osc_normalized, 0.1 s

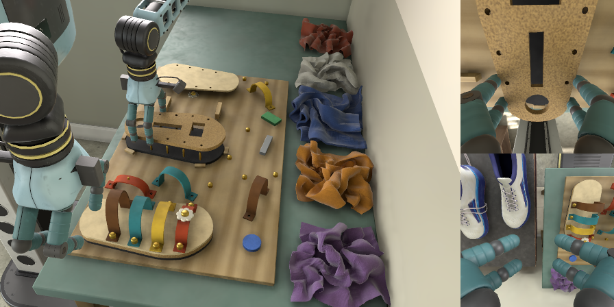R 352 -426 246, 0 0 -100, 0 100 0, 39, tips 19 -28 112, 19 28 112, -19 28 112, -19 -28 112. L 303 1 60, 0 0 -100, -1 -100 0, 93, tips 19 54 131, 19 -55 132, -19 -51 132, -19 51 132. Base. Camera 569 -697 663, -7 72 -69, 99 14 4

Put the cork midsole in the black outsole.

[0.000, 0.000, 0.000, 0.000, 0.000, 0.000, 0.29, 0.000, 0.000, 0.000, 0.000, 0.000, 0.000, 0.000, 0.000, 0.000, 0.000, 0.000, 0.000, 0.000, 0.000, 0.000, 0.000, 0.000, 0.000, -0.41, 0.000, 0.000, 0.000, 0.000, 0.000, 0.000, 0.000, 0.000, 0.000, 0.000, 0.000, 0.000, 0.000, 0.000, 0.000]
